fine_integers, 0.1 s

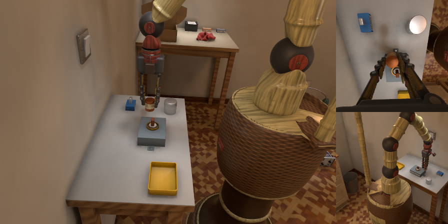R 489 -86 112, 0 1 -100, -99 12 0, 36. Camera 526 682 566, -12 -83 -55, -99 10 6
48858,-8613,11225,-20803,23416,82,3575

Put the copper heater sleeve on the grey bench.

49241,-12047,7759,-20847,23455,-45,3222
